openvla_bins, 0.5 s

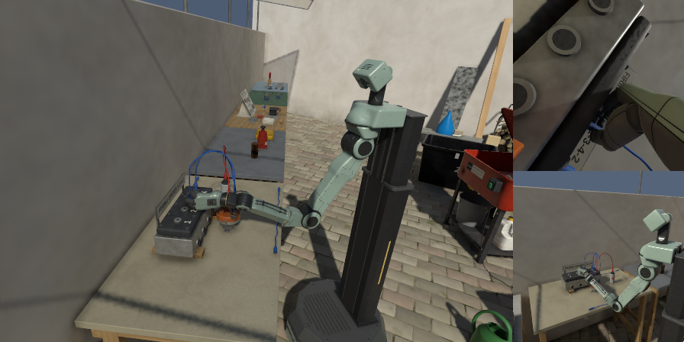R -302 114 1405, -69 -30 66, -73 23 -65, 11, tips 18 40 149, 31 70 151, 11 71 150, -13 52 67. Base. Camera 870, 4 -91 -40

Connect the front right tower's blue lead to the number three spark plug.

128 128 128 128 128 128 51 128 121 127 128 135 128 127 134 128 128 126 130 128 128 128
